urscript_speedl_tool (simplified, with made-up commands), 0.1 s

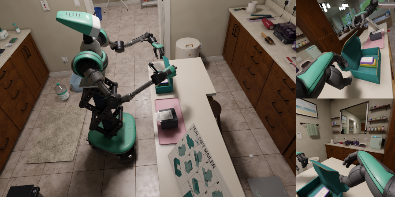R 80 880 1209, 5 65 76, 88 -39 27, 32, tips 15 24 124, 23 70 125, 6 70 126, -10 40 66, -22 39 60. L 17 967 1530, 11 90 -43, -66 39 65, 32, tips 15 -23 124, 23 -70 125, 6 -70 125, -10 -40 66, -22 -39 59. Base. Camera 2007, -6 68 73, 100 8 0

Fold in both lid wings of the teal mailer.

right: speedl(in_tool([-0.073, -0.008, 0.012, -0.03, -0.10, 0.69]), a=5)
right: rq_move(172)
right: set_thumb([0.000, 0.000, 0.000])
right: set_index([0.000, 0.000, 0.000])
right: set_middle([0.000, 0.000, 0.000])
right: set_ring([0.000, 0.000, 0.000])
right: set_little([0.000, 0.000, 0.000])
left: speedl(in_tool([-0.032, -0.030, -0.027, 0.14, 0.17, -0.68]), a=5)
left: rq_move(170)
left: set_thumb([0.000, 0.000, 0.000])
left: set_index([0.000, 0.000, 0.000])
left: set_middle([0.000, 0.000, 0.000])
left: set_ring([0.000, 0.000, 0.000])
left: set_little([0.000, 0.000, 0.000])
set_base([0.000, 0.000, 0.00])
